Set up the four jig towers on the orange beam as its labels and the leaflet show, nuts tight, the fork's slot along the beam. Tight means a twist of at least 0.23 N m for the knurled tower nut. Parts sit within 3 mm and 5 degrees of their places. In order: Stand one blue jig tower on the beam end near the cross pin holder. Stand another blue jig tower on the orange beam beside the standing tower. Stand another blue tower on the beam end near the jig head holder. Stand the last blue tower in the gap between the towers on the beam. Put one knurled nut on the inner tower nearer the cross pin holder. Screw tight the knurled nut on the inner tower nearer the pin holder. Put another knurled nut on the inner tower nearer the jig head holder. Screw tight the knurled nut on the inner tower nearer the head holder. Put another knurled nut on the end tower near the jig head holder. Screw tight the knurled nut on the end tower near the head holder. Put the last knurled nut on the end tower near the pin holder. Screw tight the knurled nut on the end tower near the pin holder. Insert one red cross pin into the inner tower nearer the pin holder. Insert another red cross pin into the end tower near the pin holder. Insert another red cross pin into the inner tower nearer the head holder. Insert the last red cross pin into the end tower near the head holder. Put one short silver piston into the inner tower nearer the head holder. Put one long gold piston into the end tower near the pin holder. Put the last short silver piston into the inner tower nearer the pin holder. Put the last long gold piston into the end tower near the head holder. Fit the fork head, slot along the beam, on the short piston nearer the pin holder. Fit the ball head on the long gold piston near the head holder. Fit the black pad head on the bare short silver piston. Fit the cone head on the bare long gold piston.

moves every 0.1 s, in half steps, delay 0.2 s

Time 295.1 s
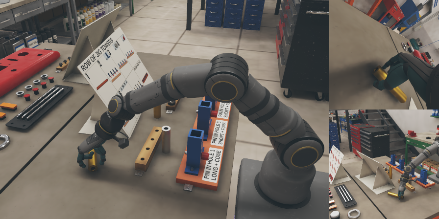C533 R441657416498600508403500476026t513513604i513566605m505537563e531573394

Rt500511500i500489500
Rt500501499i500497499m500500499
Rt501509497i502489496m500500498
Rt502517494i503481493m500500497
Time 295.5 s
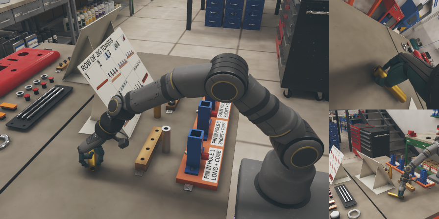C533 R441656416498600508403500476013t513522605i512558606m505536563e531573394

R501498502t502519494i503481493
Rt502520494i503480493m500500497
hold
Rm500500497
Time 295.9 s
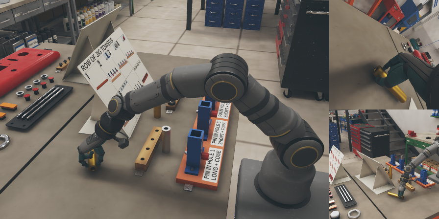C533 R441657416498600508403500476012t513522604i513556605m505537559e531573394

hold
hold
Rm500500497
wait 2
R500466507499500498500m500501498
R498434513497500499500
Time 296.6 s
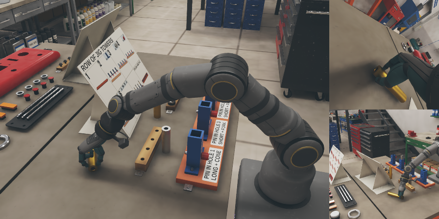C533 R441657416498600508403500476012t513522604i513556605m505537555e531573394

R495408519495500499500
R496404521495500499500
R496410521495500499500
R496420521495500499500
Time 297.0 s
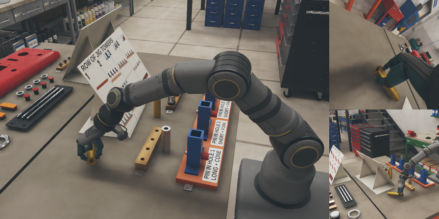C533 R440647418498600506403500476013t513522604i513556605m505538553e533571395

R498434515495500499500
R497446511495500499500
R500462504495500499500
R501470497495500499500
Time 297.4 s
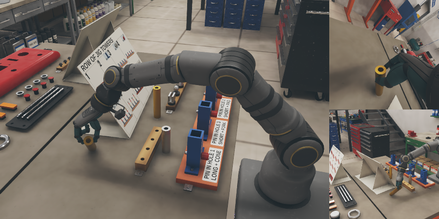C533 R440635421499600503403500476013t513522604i513556605m505538553e534570396

R502462496
R502448496
R502452499
hold
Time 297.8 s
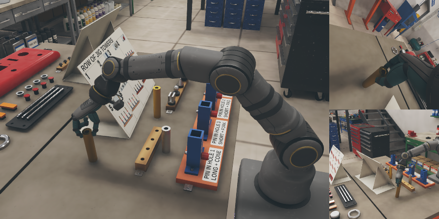C533 R440630420500600501403500476013t513522604i513556605m505538553e534569396

hold
hold
hold
R512490500498496501500
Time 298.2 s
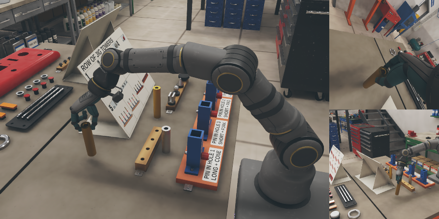C533 R440625420500600501403500476013t513522604i513556605m505538553e535569396

R522486498498492501500
R541476499500486500500
R558468496500478500500
R580458497500470500500
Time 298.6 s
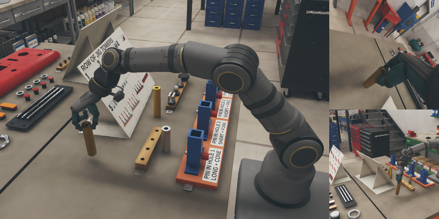C533 R442624420500600500404500474013t513522604i513556605m505538553e537567396

R597450496500462500500e566458501
R613444494500456500500
R620440491500452500500
R623438492499452498500
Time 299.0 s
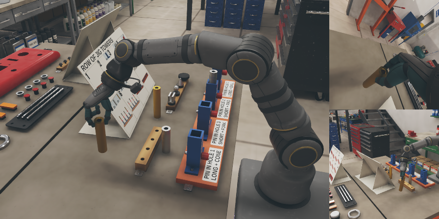C533 R454618419499600500409499458013t513522604i513556605m505538553e548560397

R624438494499452498500
R624438494501452497500
R623438492501450497500
R625438491501450497500
